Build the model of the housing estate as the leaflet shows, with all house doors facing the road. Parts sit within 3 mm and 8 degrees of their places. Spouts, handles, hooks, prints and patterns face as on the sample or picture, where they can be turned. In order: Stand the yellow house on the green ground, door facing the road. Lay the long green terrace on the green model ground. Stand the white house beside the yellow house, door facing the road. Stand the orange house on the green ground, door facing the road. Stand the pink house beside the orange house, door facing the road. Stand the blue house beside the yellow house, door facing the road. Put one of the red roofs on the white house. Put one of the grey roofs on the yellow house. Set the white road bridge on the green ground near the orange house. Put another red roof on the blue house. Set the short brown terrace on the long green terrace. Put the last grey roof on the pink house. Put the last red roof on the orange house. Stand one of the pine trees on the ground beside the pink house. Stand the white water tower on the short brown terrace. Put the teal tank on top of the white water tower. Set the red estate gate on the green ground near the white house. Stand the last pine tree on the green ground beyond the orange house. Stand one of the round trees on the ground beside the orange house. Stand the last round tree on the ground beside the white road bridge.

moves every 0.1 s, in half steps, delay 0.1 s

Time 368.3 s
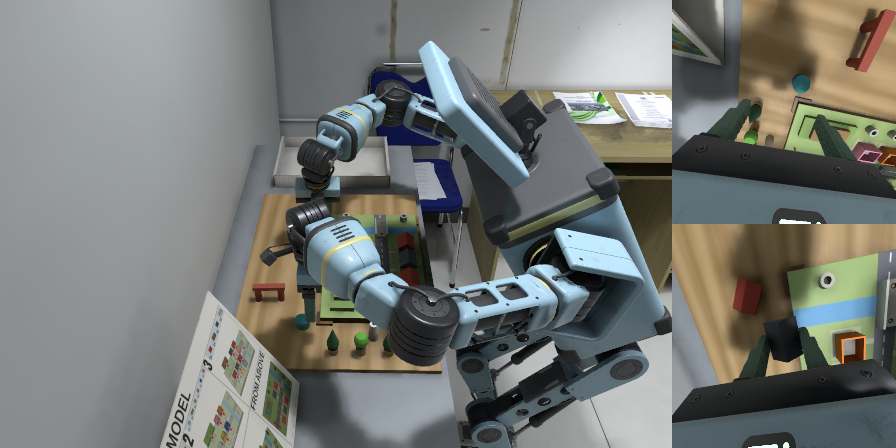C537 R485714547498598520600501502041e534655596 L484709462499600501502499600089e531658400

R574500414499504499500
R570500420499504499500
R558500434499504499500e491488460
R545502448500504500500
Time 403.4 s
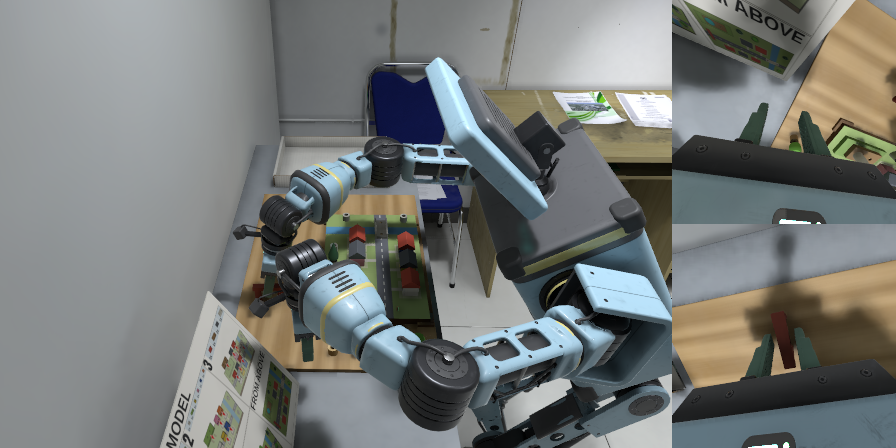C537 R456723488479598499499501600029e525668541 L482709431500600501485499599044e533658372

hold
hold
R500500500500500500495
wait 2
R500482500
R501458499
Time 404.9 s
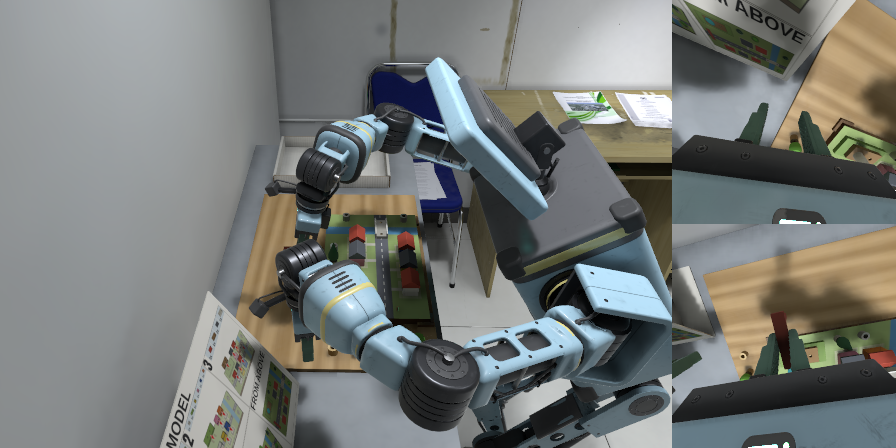C537 R480691484477597499500501600015e530650550 L482709430500600501485499599044e533658372

R604502478500502497500
R604504478
R604510478
R603522480500502497500
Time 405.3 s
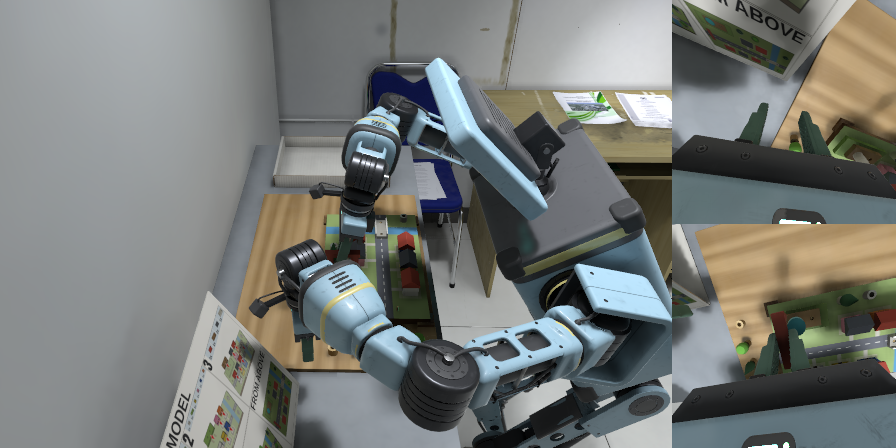C537 R500691480478598500501500600015e532645554 L482709430500600501485499599044e533658372

R593546481
R579570483499502499500e492516488
R557582489e491522490
R534580493
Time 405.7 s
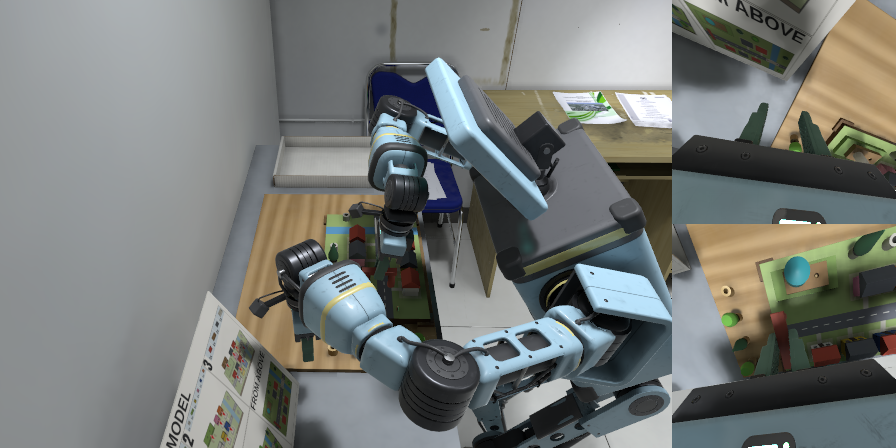C537 R522702475478598500503501600015e531646553 L482709430500600501485499599044e533658372

R516564497
R504540499
R500518500
hold
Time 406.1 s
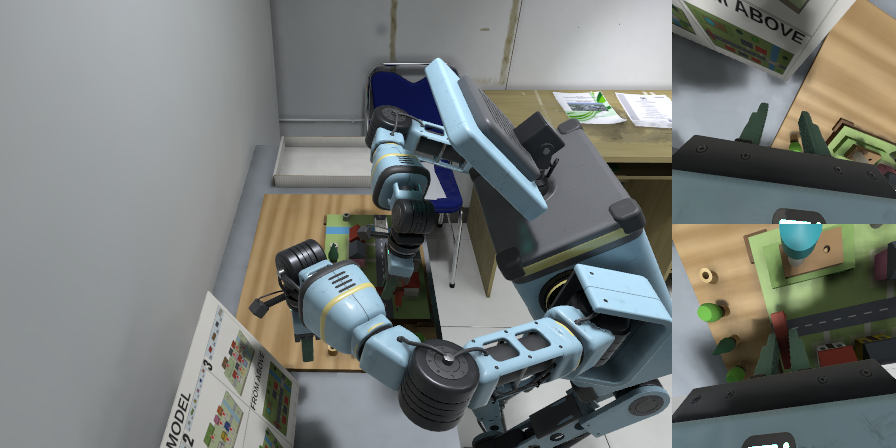C537 R525714475479598500503501600015e529652552 L482709430500600501485499599044e533658372

R500500500
hold
R500500500500500500490
R500504500
R501506501
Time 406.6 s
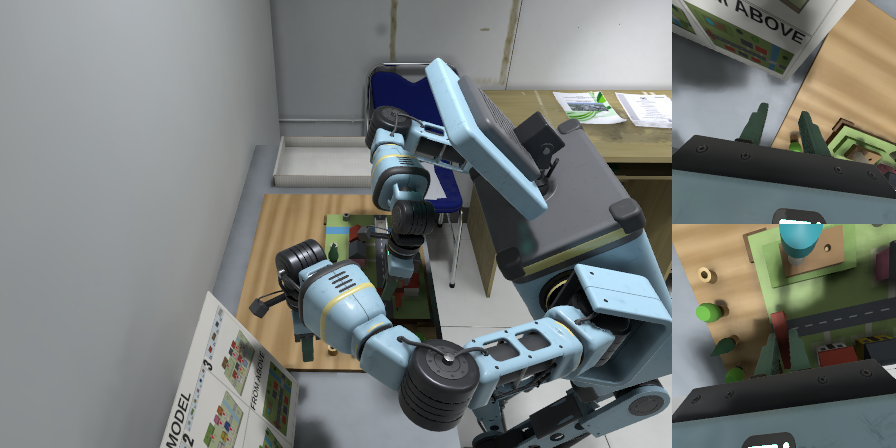C537 R525714475479598500503501600015e529653552 L482709430500600501485499599044e533658372

R501508501
R499510501
R500510500
R500508500
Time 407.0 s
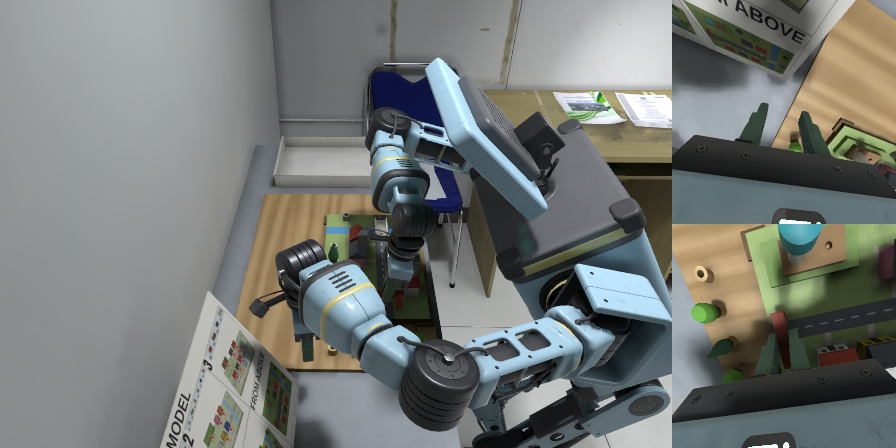C537 R525716475479598499503501600015e529654552 L482709430500600501485499599044e533658372

R501510501
R501512501500500500500
R500514500
R501514501
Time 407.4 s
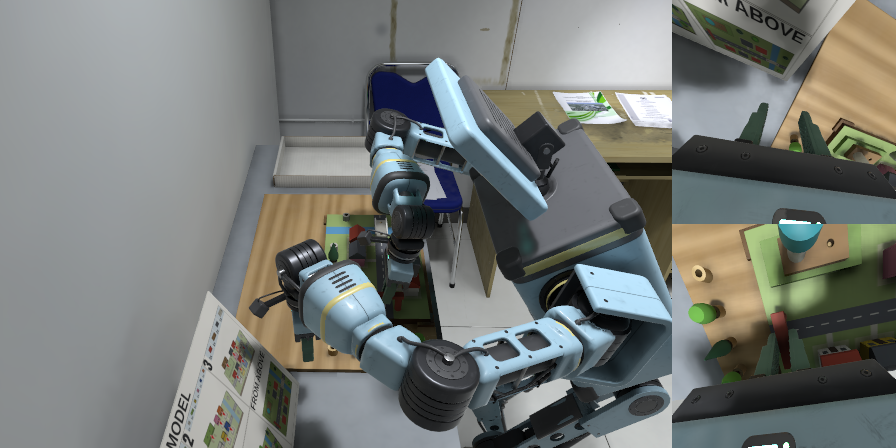C537 R525718475478598499503502600015e529654552 L482709430500600501485499599044e533658372

R501516501
R501516501500500500505
R501508501
R501502501
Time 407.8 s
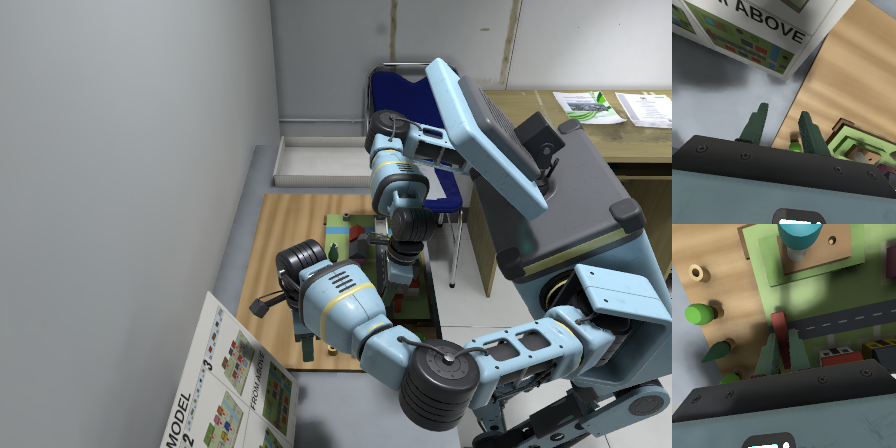C537 R525719475478598499503502600015e528655552 L482709430500600501485499599044e533658372

R501500501
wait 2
R501500501500500500510 L501494489
L501488475
R500500500 L500478452
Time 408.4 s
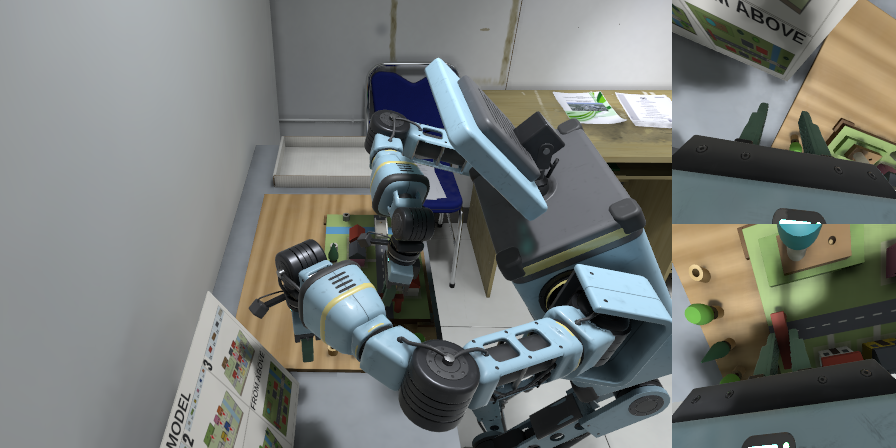C537 R525719475478598499503502600016e528655552 L482709430500600501485499599044e533658371

R499496499 L498472435
R499480499 L498468423
R500462500501500499515 L498468426e529484466
R501454499 L498474445e520488477
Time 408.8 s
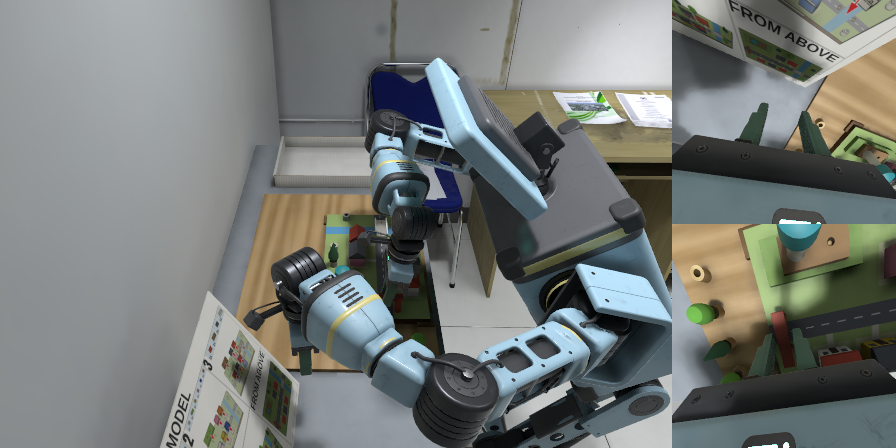C537 R525717475478598499503502600025e529654552 L482703416500600501485499599044e538657364

R500454492 L500484467e513494485
R498472474500504494500 L499494484e506496495
R499490455501510489500
R501500432501514486500e492502429
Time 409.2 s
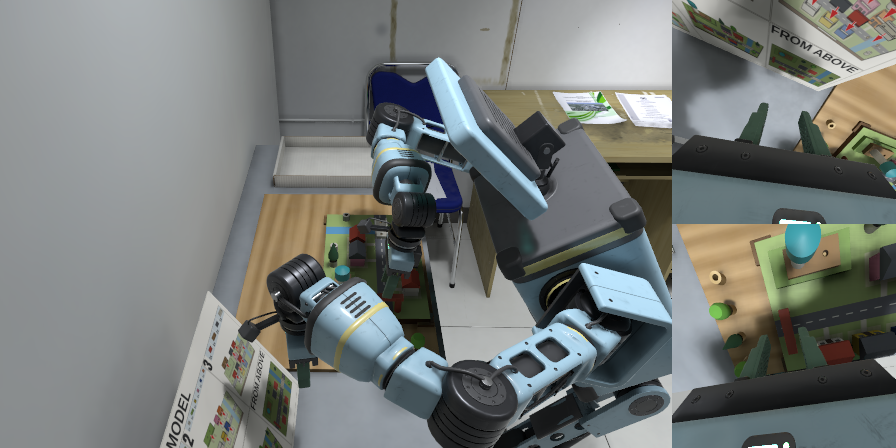C537 R525709473479598499503501600040e529650550 L481699408500600501485499599044e542655360

R501502415499516482500e494506413
R501502412501514480500
R501502424501512483500
R500500446498510489500
